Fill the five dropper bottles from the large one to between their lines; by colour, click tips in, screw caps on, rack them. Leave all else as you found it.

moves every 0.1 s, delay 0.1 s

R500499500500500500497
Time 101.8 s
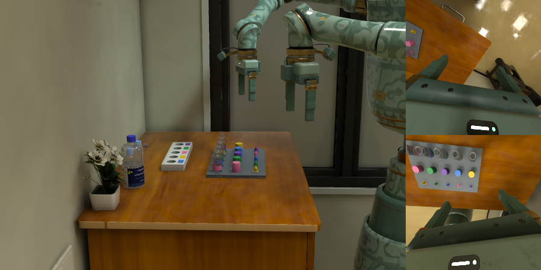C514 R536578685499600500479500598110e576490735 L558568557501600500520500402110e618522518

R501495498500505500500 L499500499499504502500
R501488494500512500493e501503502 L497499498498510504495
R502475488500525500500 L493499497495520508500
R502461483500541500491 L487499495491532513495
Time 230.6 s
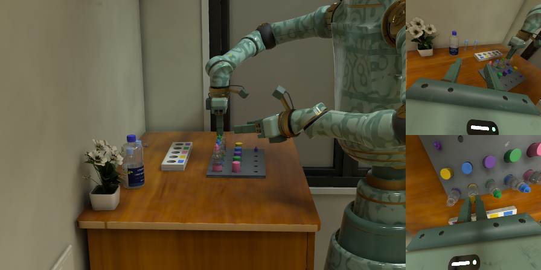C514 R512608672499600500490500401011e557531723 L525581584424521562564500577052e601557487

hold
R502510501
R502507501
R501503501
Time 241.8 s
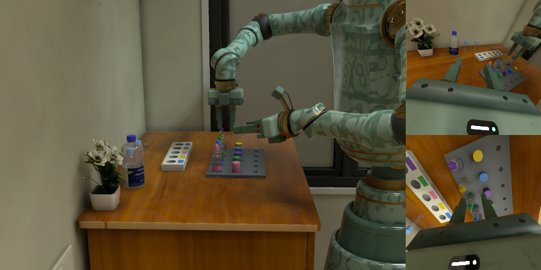C514 R517601663500600500600500490037e554522722 L525581584424521562563500577052e601558487

R509500450499443500500
R509507450499443500500
R509515451500444500500
R508527458500446500500
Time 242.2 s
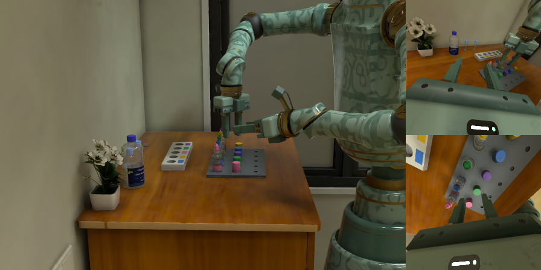C514 R521604639499600501565500576038e541521702 L525581584424521562563500577052e601558487

R507534468499450499500
R504530482499463499500
R502520493499477500500
R501509498499489501500
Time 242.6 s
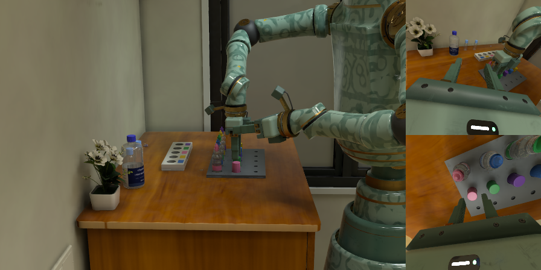C514 R523616629500600500513500599038e537526690 L525581584424521562563500577052e601557487

hold
hold
hold
hold
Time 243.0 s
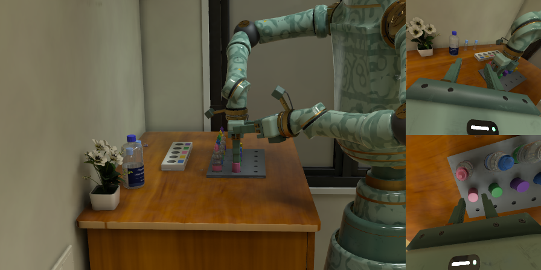C514 R523617629500600500511500599038e537526690 L525581584424521562564500577052e601557487

hold
hold
R500503500
R500506500
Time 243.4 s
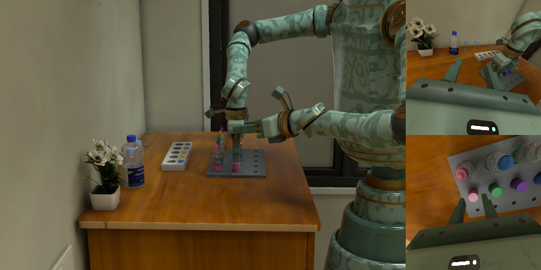C514 R523617629500600500511500599038e537526690 L525581584424521562564500577052e601557487

R500510501
R499511500
R499510500
R500507500
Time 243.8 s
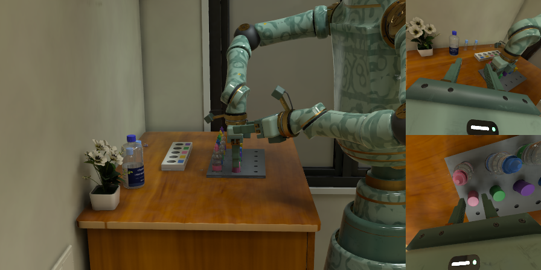C514 R522622629500600500511500599038e537530689 L525581584424521562564500577052e601557487

R500504500
hold
hold
R500499501500500500480
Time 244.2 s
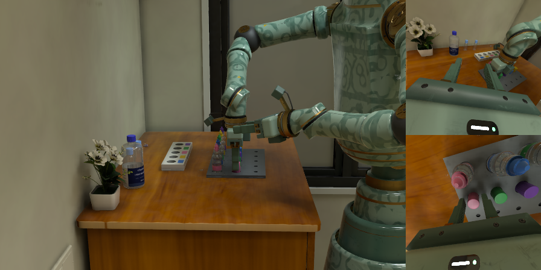C514 R522623629500600500511500599038e537530689 L525581584424521562564500577052e601557487

hold
hold
hold
hold
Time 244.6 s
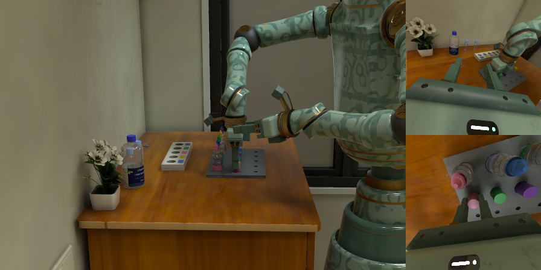C514 R522623629500600500511500599024e537530689 L525581584424521562564500577052e601557487

R501500500500500500490
hold
hold
hold
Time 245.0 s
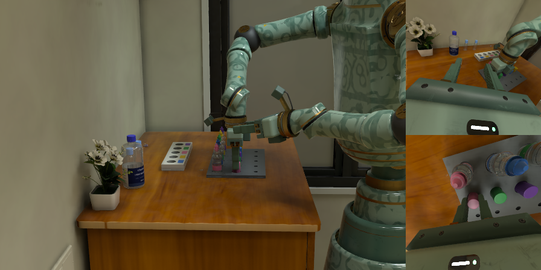C514 R522623629500600500511500599023e537530689 L525581584424521562564500577052e601557487

R500498500
R500496500
R500496500
R500495500
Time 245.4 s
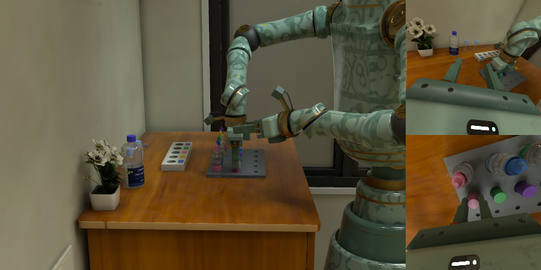C514 R522622629500600500511500599023e537530689 L525581584424521562564500577052e601557487

R500491500
R500484500
R497471500
R493460500
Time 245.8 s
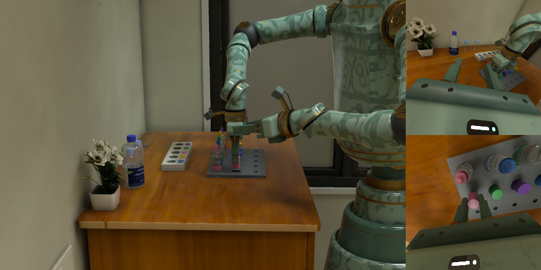C514 R522617629500600500511500599023e537527690 L525581584424521562564500577052e601558487

R485455502
R478458503
R474469502
R475482502
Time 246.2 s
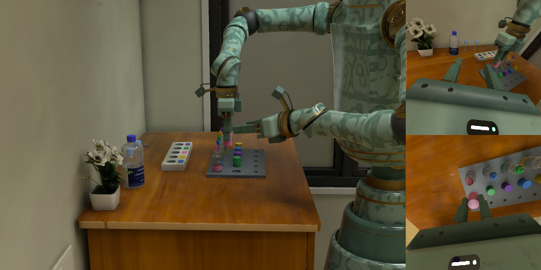C514 R515599630500600500511500599023e537516693 L525581584424521562564500577052e601558487

R481495501
R488504501
R495505501
R499502501
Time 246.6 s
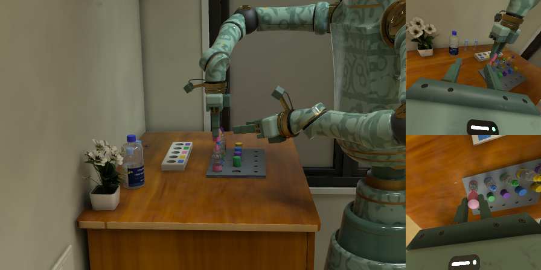C514 R508597631500600500511500599023e536514691 L525581584424521562564500577052e601558487

hold
hold
hold
hold
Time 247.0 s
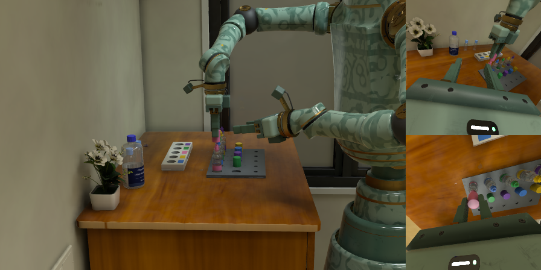C514 R507597631500600500511500599023e536515691 L525581584424521562564500577052e601557487

hold
R500502500
R501504499
R501507499
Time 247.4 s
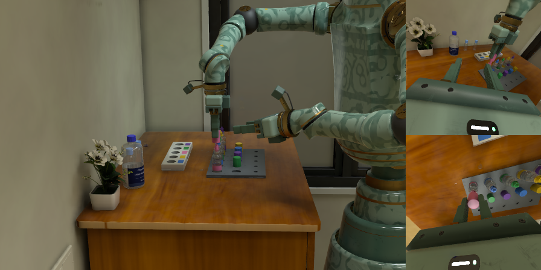C514 R508598631500600500511500599023e536515691 L525581584424521562564500577052e601557487

R501509499
R501509500
R501509500
R501507500
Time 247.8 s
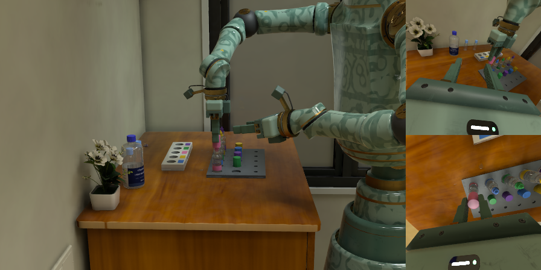C514 R508602631500600500511500599023e536518690 L525581584424521562564500577052e601557487

R501505500
hold
hold
hold
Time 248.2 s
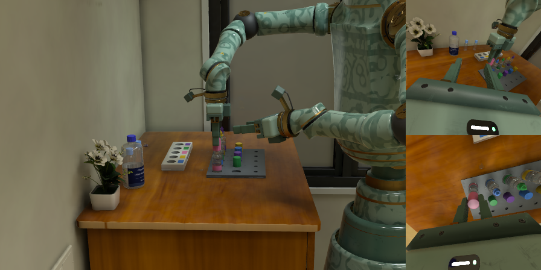C514 R508604631500600500511500599023e536519690 L525581584424521562564500577052e601557487

hold
hold
hold
R500502500
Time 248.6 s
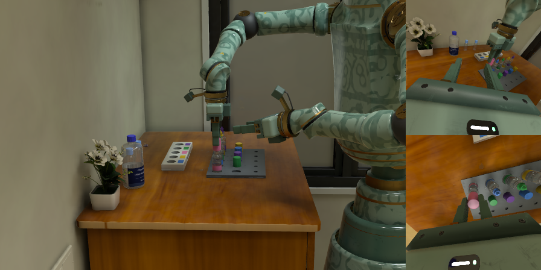C514 R508604631500600500511500599023e536519690 L525581584424521562564500577052e601557487

R500504500
R501507500
R501508500
R500507500
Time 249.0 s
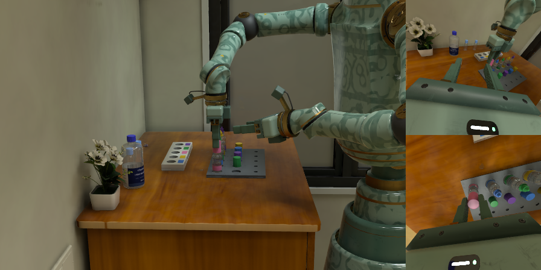C514 R508606631500600500511500599023e536520689 L525581584424521562564500577052e601557487

R500508501
hold
R500508501500504500500
R501508501500523500500
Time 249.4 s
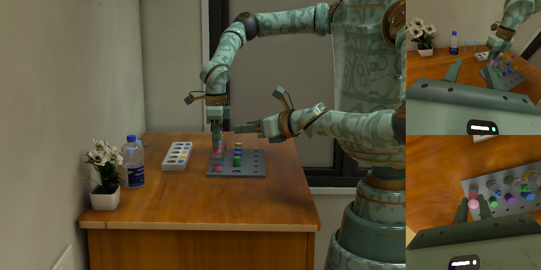C514 R508606630500600500513500599023e536520689 L525581584424521562564500577052e601558487

R501508501500544500500
R500508501500554500500
R500508501500556500500
R501508501500557500500
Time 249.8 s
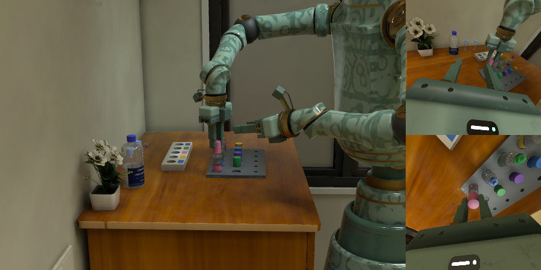C514 R508606630500600500575500566023e536523690 L525581584424521562564500577052e601558487

R501508501500557500500
R500508500500557500500
R500508500500557500500
R500508501500556500500
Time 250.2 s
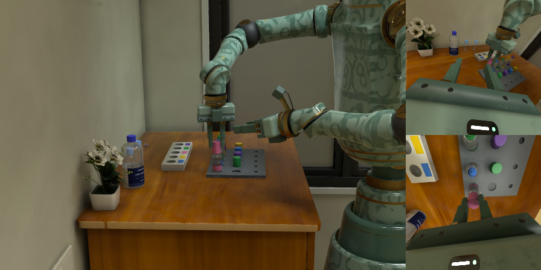C514 R508606630500600501599500488023e537527691 L525581584424521562564500577052e601558487

R501508501500556501500
R501508501500557501500
R500508500500557500500
R500508500500557500500
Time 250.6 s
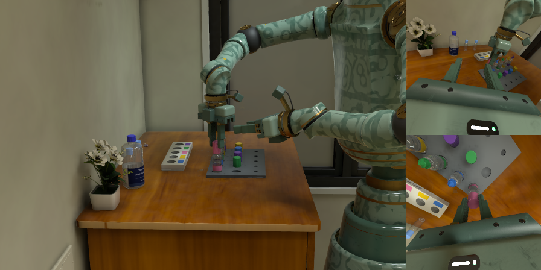C514 R508606630500600500566500425023e538531692 L525581584424521562564500577052e601558487

R500507501500557500500
R500507501499557500500
R500507501500557500500
R500507501500556500500
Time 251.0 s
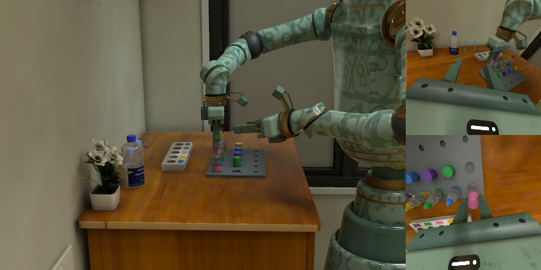C514 R508606630500600500477500403023e540537693 L525581584424521562564500577052e601558487

R500507501500556500500
R500507501500557500500
R500507500500557500500e508521499
R500507500500557500500
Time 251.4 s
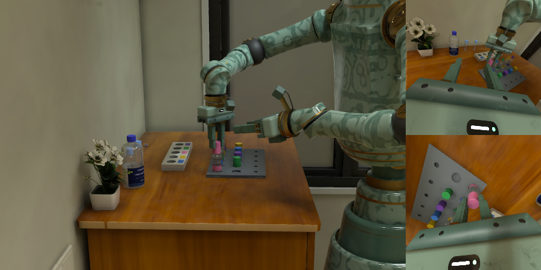C514 R508606630499600500413499452023e543543693 L525581584424521562564500577052e601557487

R500507501500557500500e505512499
R500507501500557500500e504510499
R501506501500553499500
R501506501500533499500
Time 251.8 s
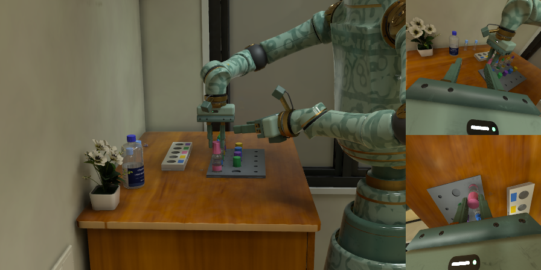C514 R508606630499600500405499530023e544547693 L525581584424521562564500577052e601558487

R501506501500513500500
hold
hold
R500504501500500499500
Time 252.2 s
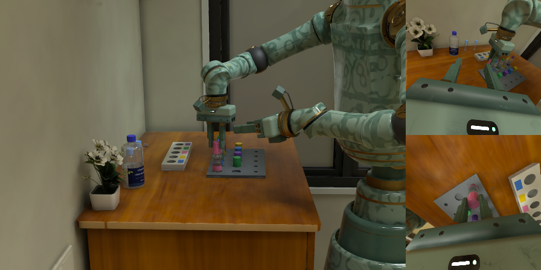C514 R508607630499600500409499541023e545548693 L525581584424521562564500577052e601558487

R500502501
R501500501
R501497501500499500500
R500491500500493500500
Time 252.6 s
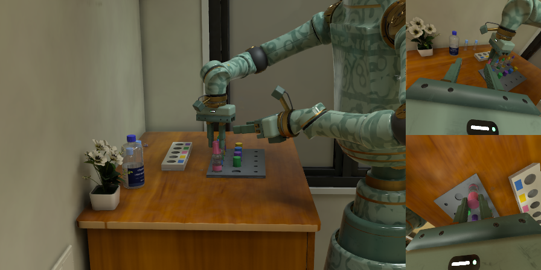C514 R508606631500600500409500540023e545548693 L525581584424521562564500577052e601558487

R499483500500484500500
R497471501500470500500
R495459502500457500500
R493452502500449500500
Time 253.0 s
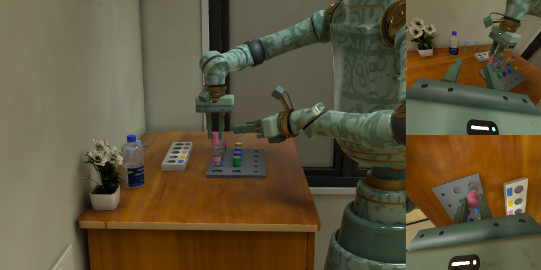C514 R507594631499600500400499499023e541538695 L525581584424521562564500577052e601558487

R491453502500446499500 L500500502
R490462502500445499500 L496501509
R490473503500444500500 L490502518
R491487503499443500500 L483504530
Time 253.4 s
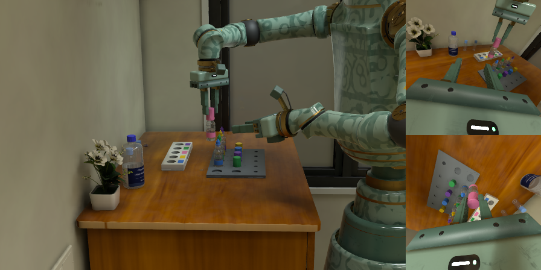C514 R503579632500600500426500433023e538525695 L523582586425521562564500577052e599558488

R491496503499443500500 L479505538
R490499503499444500500 L477505542
R490499503500444500500 L477505542
R491500502500443500500 L478505541
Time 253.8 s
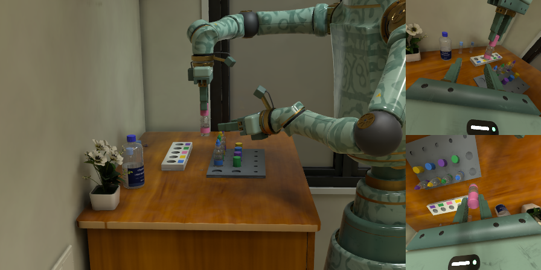C514 R499577633500600500500500400023e537518694 L514584603425521562564500577052e587565501

R492500502499443501500 L478505541
R492500503499446500500 L478505542
R492499503500452500500 L478506541
R494499501500464500500 L482505533
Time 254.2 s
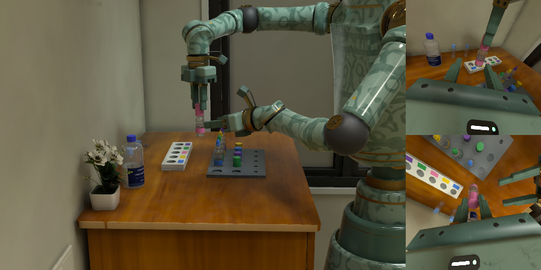C514 R495577634500600500573500432023e537514693 L505586621425521562564501577052e576570518

R497499501500477500500 L488503523
R499499500500489500500 L494501512
hold
R501500500500499500500
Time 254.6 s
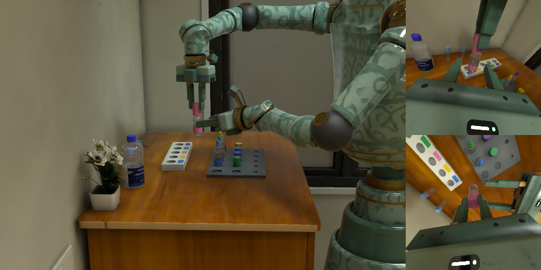C514 R494577634500600500590500456023e536512691 L500588630424521562564501577052e571571530

L501499499501500500500
hold
hold
hold
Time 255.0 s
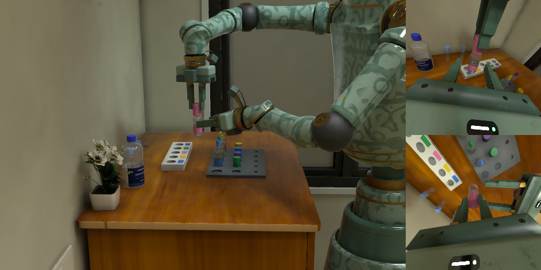C514 R494577635500600500590500457023e536512692 L500587630425520562564500577052e572571529

L496501504
L493504508
L489506512
L486507514
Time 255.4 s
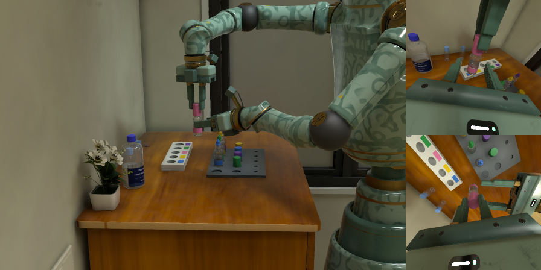C514 R494577635500600500590500457023e536512692 L497589633425520562564500577052e570571534

L487505512
L492504509
L497502505
hold
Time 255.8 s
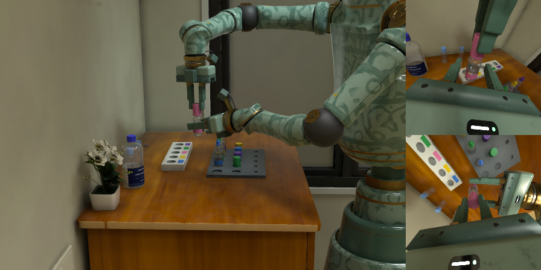C514 R494577635500600500590500457023e536512692 L493591637424520562564500577052e569571539

hold
L500500499500500500470
hold
hold
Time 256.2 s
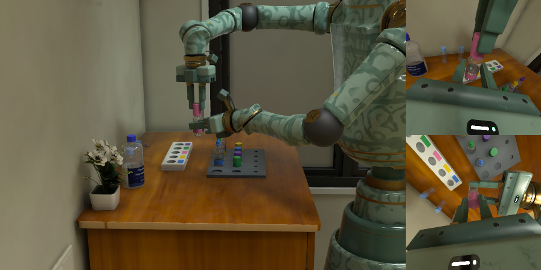C514 R494577634500600500590500457023e536512692 L493591637425520562564500577027e569571539

L501499500
R500499500500504500500
R500499500500522500500
R500500500500542501500 L501500500500500500490
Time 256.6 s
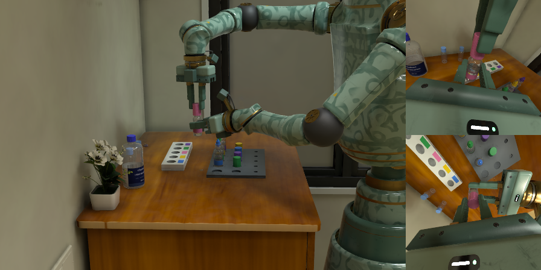C514 R494577634500600500583500445023e536513692 L493591637425520562564500577027e569571539

R501500500501553501500
R500499500501554500500
R500499500500554500500
R500499500500554501500e500512501
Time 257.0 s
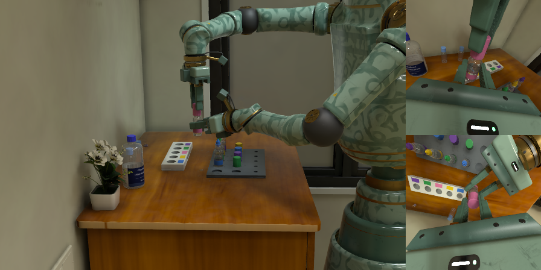C514 R494577634500600500519500402023e537516692 L493591637425521562564500577027e568571539

R500499500501554501500
R500499500501554500500
R500499500500554500500
R500499500500554501500
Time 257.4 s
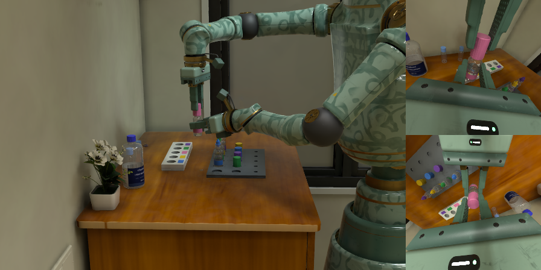C514 R494577634500600500450501413023e537519692 L493591637425521562564500577027e568571539

R500498500501554501500
R500498500501554500500 L501499500500500500500
R500499500500554500500
R500499500500554501500
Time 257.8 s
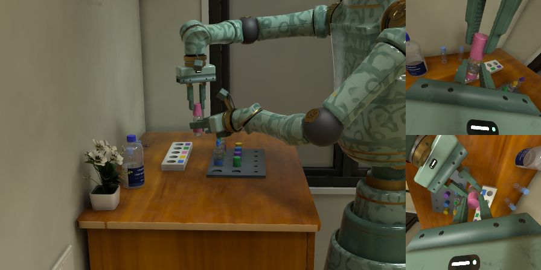C514 R494577634500600500401500486023e537524692 L493591637425521562564500577027e568570539

R501499500501554500500
R501498500500551500500 L500500499
R501499500500534500500 L500500499
R501499500
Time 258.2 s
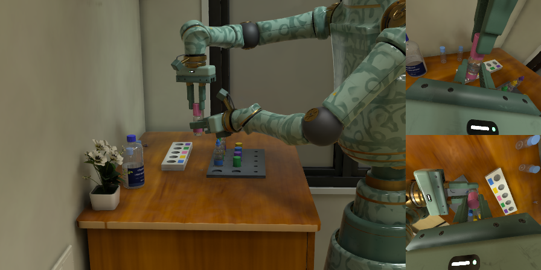C514 R494577635500600500413500549024e538528692 L493591637426521564565500576026e568570538

hold
hold
L500500500500498500526
hold
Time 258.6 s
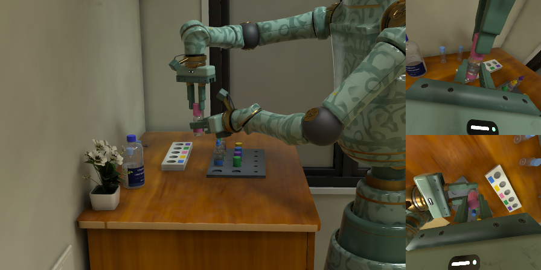C514 R494577635501600500414500551023e538528691 L493591637426521564565500576045e568570538

R500499500500502500500 L500499500
hold
R500500502500497500500 L503498498
R497500507500491500500 L508497494
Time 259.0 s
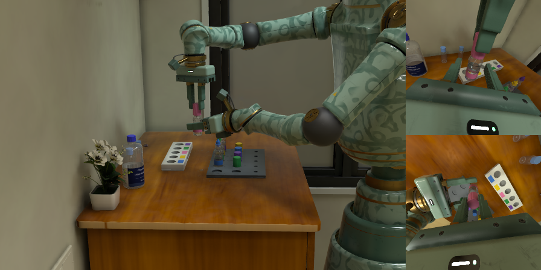C514 R494577635501600500414500552023e538528692 L493591636425521563564500577052e568571538

R492499517500481500500 L515495486
R487499527500470500500 L523493477
R483503536499461500500 L527493469
R480509542499454500500 L527493461
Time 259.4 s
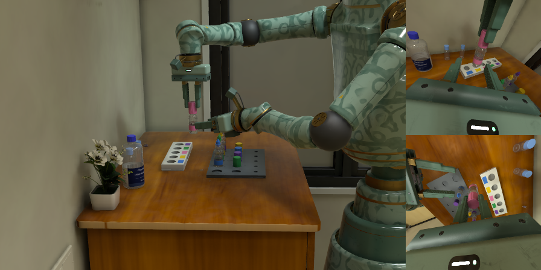C514 R488578646501600500401501512023e539525697 L502589627425521563564500577052e573571527

R479519544500451501500 L526493457
R478531544500450501500 L526493455
R480538543500452501500 L526493454
R481538540500455501500 L526494454
